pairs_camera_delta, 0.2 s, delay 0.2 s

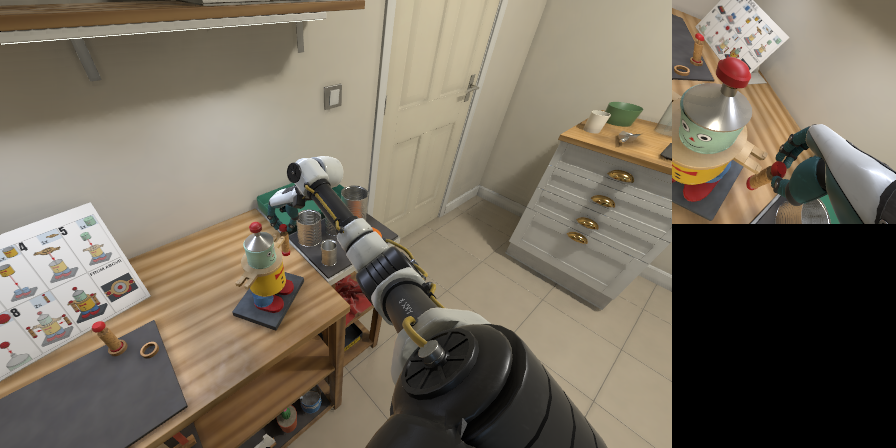R -147 5 845, -9 76 64, -94 -28 21, 18, tips 15 31 124, 24 65 125, 7 63 126, -10 42 56, -22 42 51. Base. Head -51 39. Camera 1510, 1 -77 -64

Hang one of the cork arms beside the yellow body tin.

position x=-4 y=+5 z=-6 rotation rx=+0.6 ry=+0.5 rz=-0.6 grip=-15 thumb thumb_x=+0 thumb_y=+8 thumb_z=-2 index index_x=+0 index_y=-3 index_z=-1 middle middle_x=+0 middle_y=-5 middle_z=-2 ring ring_x=+0 ring_y=-1 ring_z=+0 little little_x=+0 little_y=+0 little_z=+0 | base forward=+0 left=+0 turn_left=+0.0
